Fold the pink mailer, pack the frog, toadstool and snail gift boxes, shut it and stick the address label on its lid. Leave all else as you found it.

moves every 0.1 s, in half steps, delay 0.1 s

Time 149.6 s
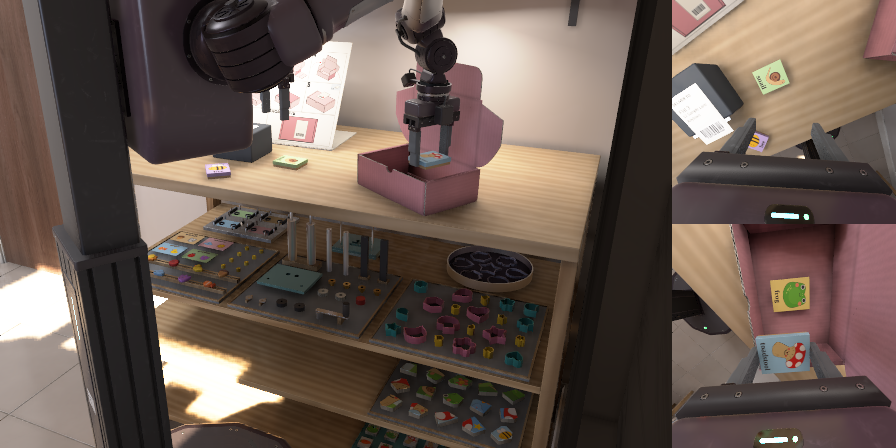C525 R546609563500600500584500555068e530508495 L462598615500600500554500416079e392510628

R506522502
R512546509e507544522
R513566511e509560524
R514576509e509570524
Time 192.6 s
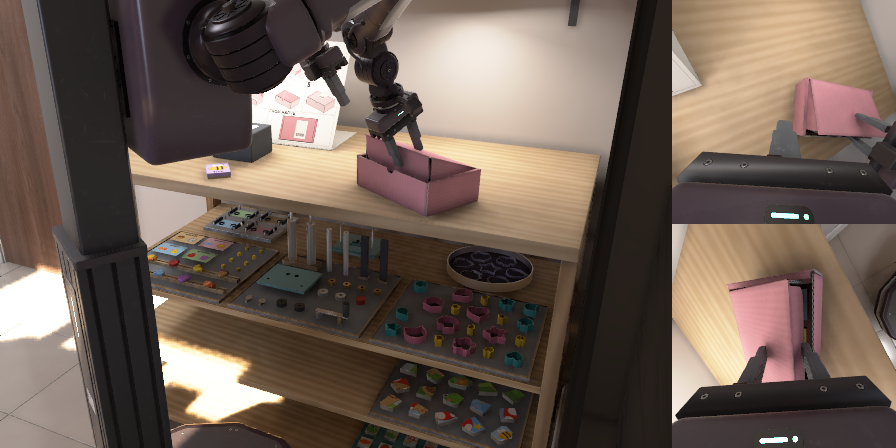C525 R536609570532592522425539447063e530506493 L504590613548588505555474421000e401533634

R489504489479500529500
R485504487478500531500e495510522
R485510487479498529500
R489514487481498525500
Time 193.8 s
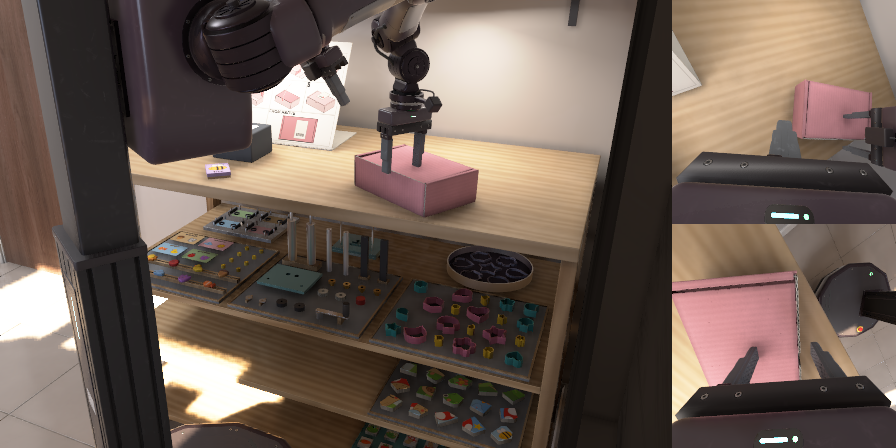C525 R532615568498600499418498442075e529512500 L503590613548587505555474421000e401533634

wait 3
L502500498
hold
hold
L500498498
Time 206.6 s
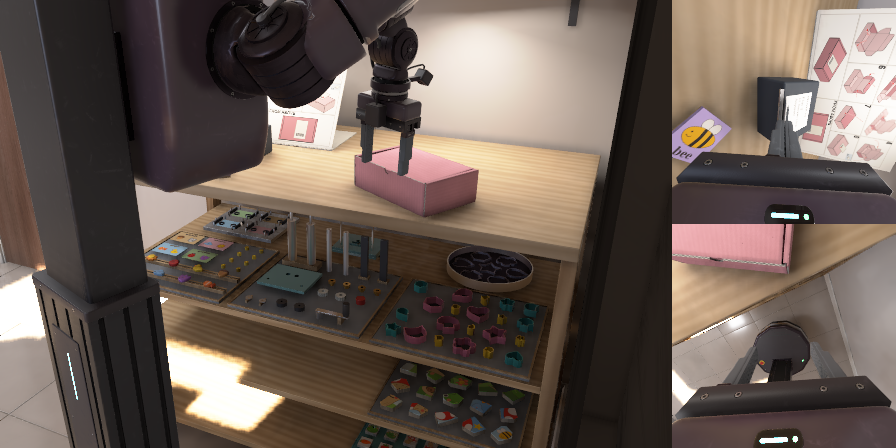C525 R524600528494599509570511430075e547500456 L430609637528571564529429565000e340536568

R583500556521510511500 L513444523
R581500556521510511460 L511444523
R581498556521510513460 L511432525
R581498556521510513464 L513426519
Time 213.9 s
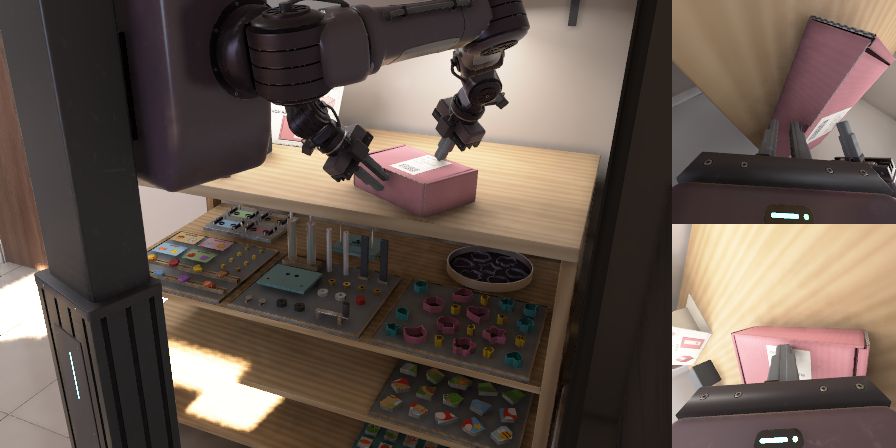C525 R555613583477584549548553431000e549528479 L523623563571569515546438563016e414548595

R481504487
R467506476
R458506468
R452506464
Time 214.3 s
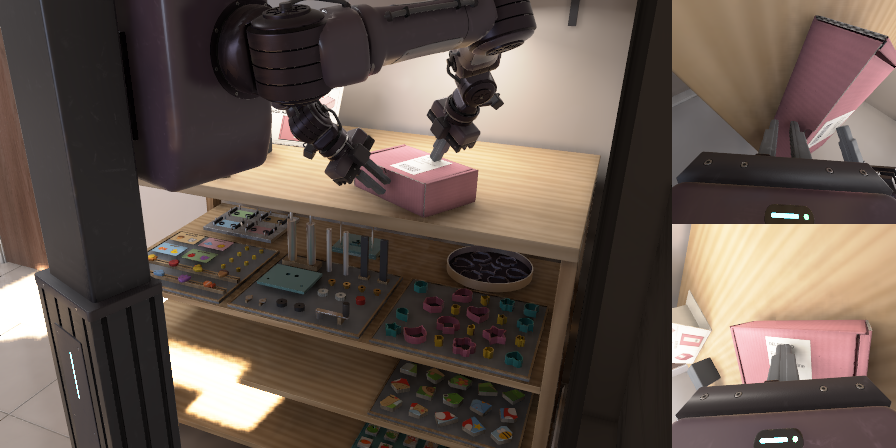C525 R550613580477584549548554431000e551528474 L523624564571569515546438563016e414548595

R450506463
R450506465e505494484
R450506465
R454506468
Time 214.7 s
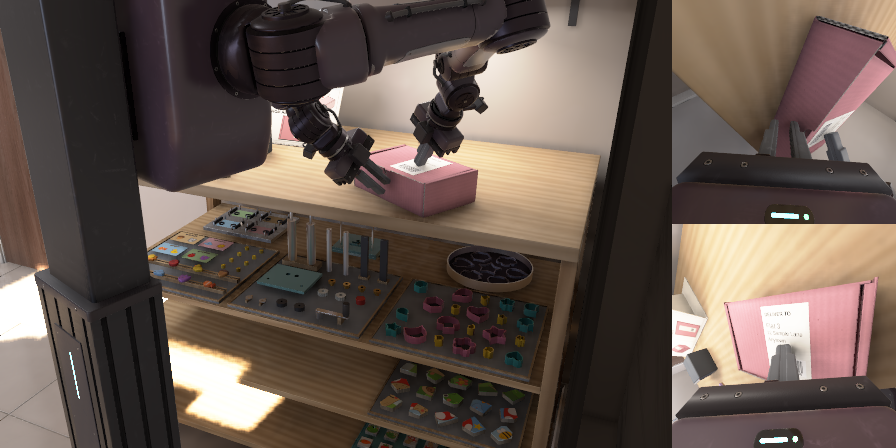C525 R540614573478584549548554431000e553526467 L523624564571569516546438563016e414548595

R457504470
R467504476
R477504485
hold
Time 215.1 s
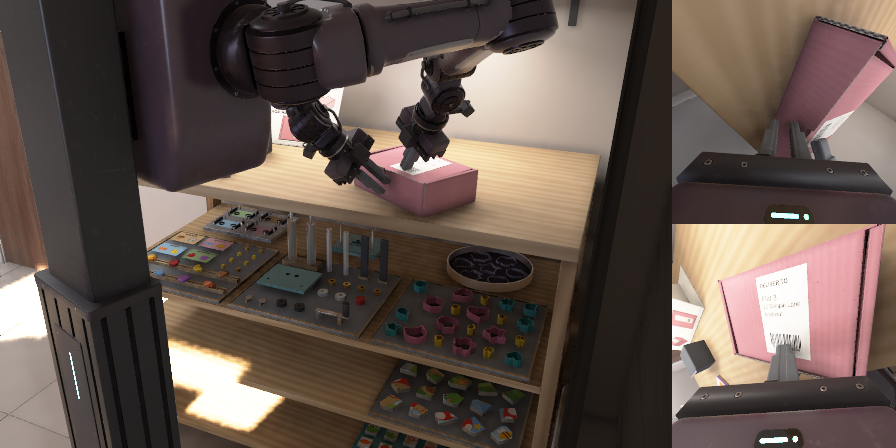C525 R534614568478584549548553431000e554526464 L523624564571569516546438563016e414548595

R492504496
L500500498
hold
R494500498 L498496498
R494486498 L494480496
R496466496500500500540 L488458493500500500534
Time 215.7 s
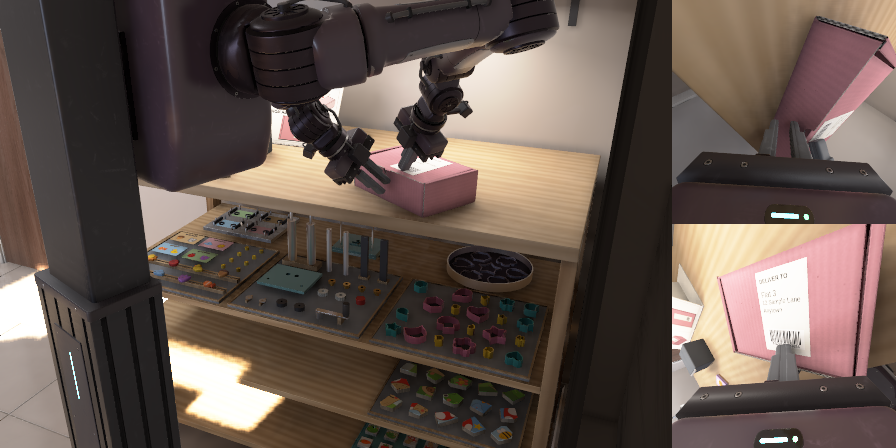C525 R533613568477584548548553430000e554525464 L523622564571569516546438563016e414547595

R502442492500502500540 L476438501e480468505
R505430480498504502540 L467426514e464458508
R510426466498506502540 L460426532e445460509
R510432458498504502540 L456432544e434466505
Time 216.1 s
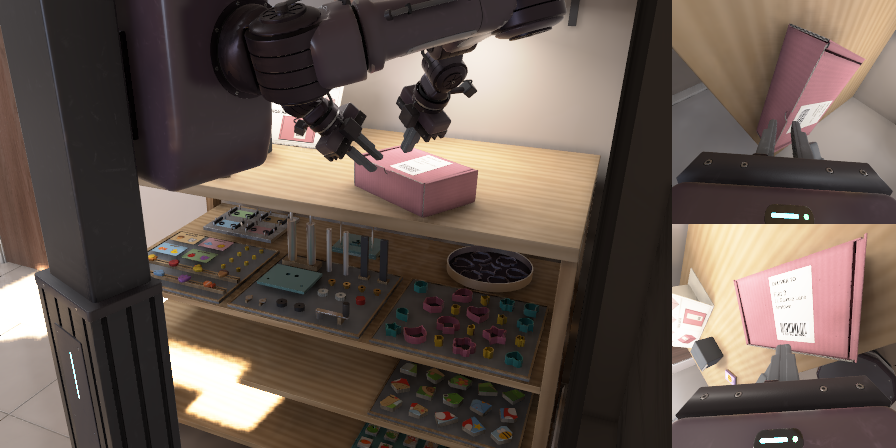C525 R534599564478585549546553429006e554519457 L517607567571569516546438563034e405539597

R504444460500498500540 L458438546e434470499
R496456466502492498530 L462444540
R495474480 L473458529
L483474519
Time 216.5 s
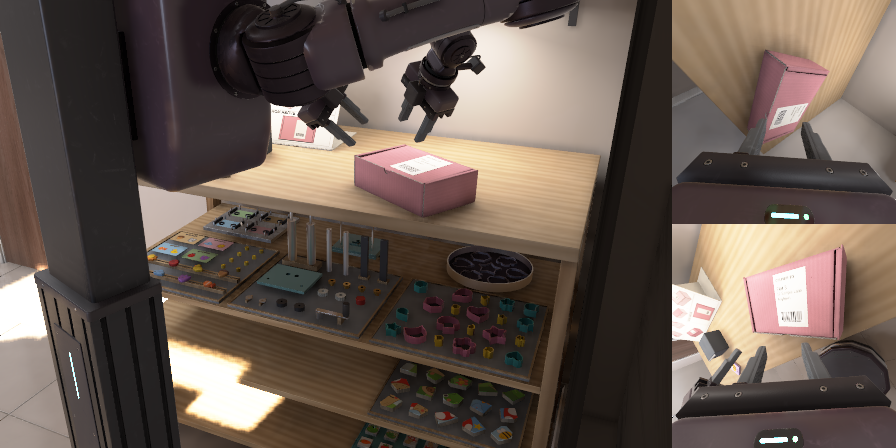C525 R534589557477584549548553430051e554516448 L509595576571569516546438563050e392534597

hold
L498496502
hold
hold
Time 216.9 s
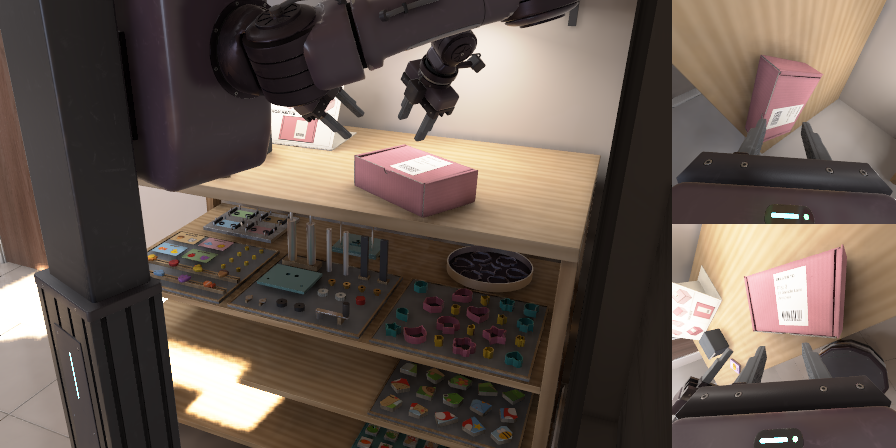C525 R535590557477584548548553430051e554516448 L508594578571569516546438563050e390533597

hold
hold
L500500498
L502500498
hold
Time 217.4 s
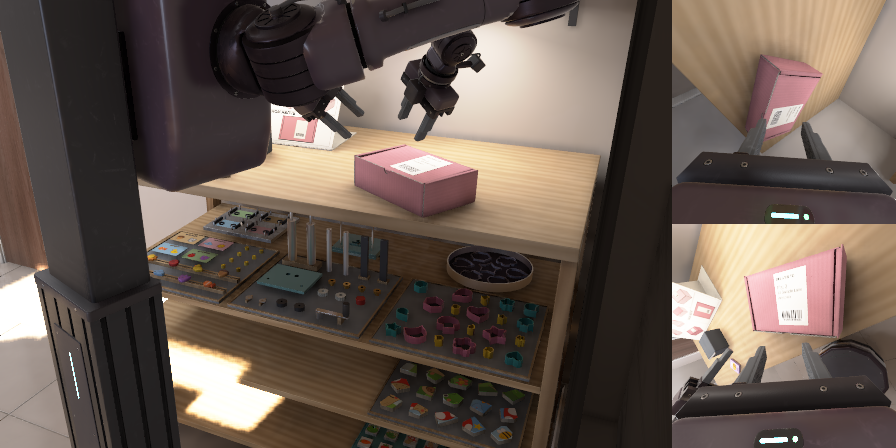C525 R535590557477584548548553430051e554516448 L508594577571569516546438563050e390533597

hold
R498498498
hold
hold
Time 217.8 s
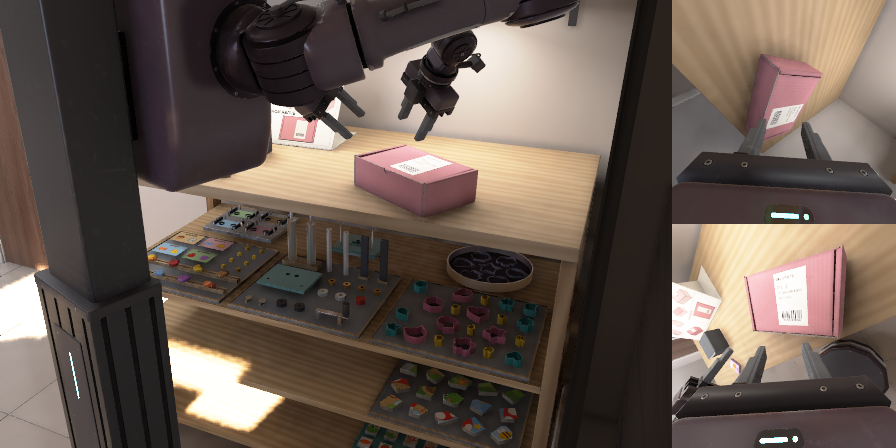C525 R535590557477584548548553430051e554516448 L508594577571569516546438563050e390533597

hold
hold
hold
hold
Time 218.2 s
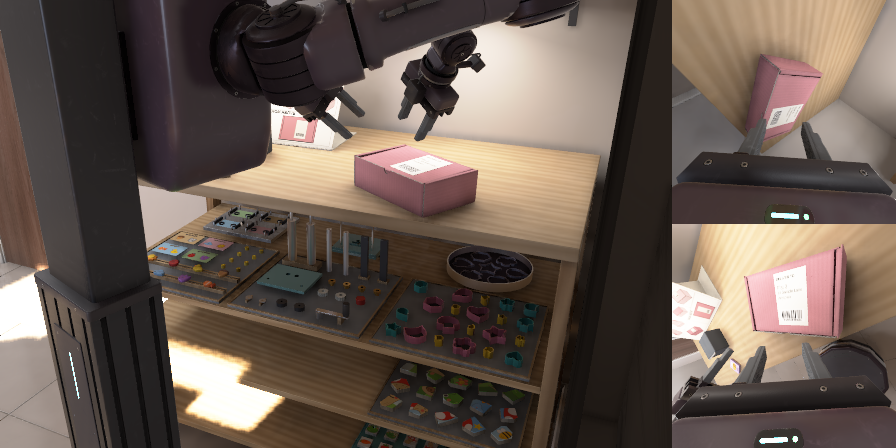C525 R535589557477584548548553430051e554516448 L508594577571569516546438563050e390533597

done
